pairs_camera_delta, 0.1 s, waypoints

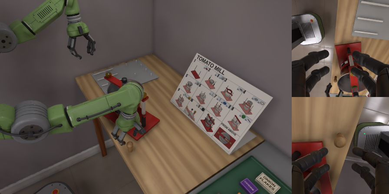R -82 163 888, -12 67 73, -69 47 -55, 45, tips 19 -31 146, 18 31 146, -18 31 147, -18 -31 147. L -298 -210 1012, 11 84 54, 79 -40 46, 44, tips 18 30 147, 18 -30 146, -18 -30 146, -18 30 146. Base. Camera 794, 0 -76 -65

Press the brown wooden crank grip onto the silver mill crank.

R: position x=+0 y=+0 z=-1 rotation rx=+0.1 ry=+0.3 rz=+0.4 grip=+1 thumb thumb_x=+0 thumb_y=+0 thumb_z=+0 index index_x=+0 index_y=+0 index_z=+0 middle middle_x=+0 middle_y=+0 middle_z=+0 ring ring_x=+0 ring_y=+0 ring_z=+0 | L: position x=-25 y=-13 z=+15 rotation rx=-1.1 ry=-12.7 rz=-12.2 grip=+1 thumb thumb_x=+0 thumb_y=+1 thumb_z=-1 index index_x=+0 index_y=+0 index_z=+0 middle middle_x=+0 middle_y=+0 middle_z=+0 ring ring_x=+0 ring_y=+0 ring_z=+0 | base forward=+0 left=+0 turn_left=+0.0
